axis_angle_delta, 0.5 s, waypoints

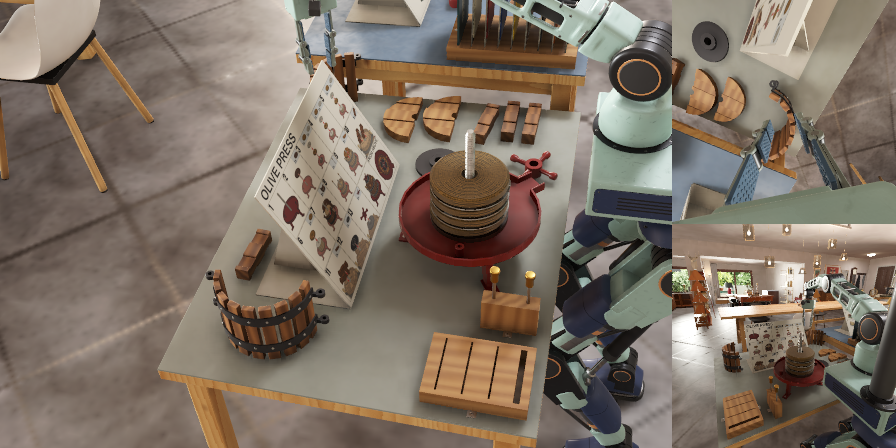R 685 -164 209, -3 2 -100, 76 65 -1, 40. Base. Camera 124 1364 1274, 25 -68 -69, -96 -26 -9

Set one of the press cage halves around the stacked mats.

position: 1.6 -0.1 -3.3; rotation: -0.28 -0.40 0.87 5.0
base: 0.0 0.0 0.0
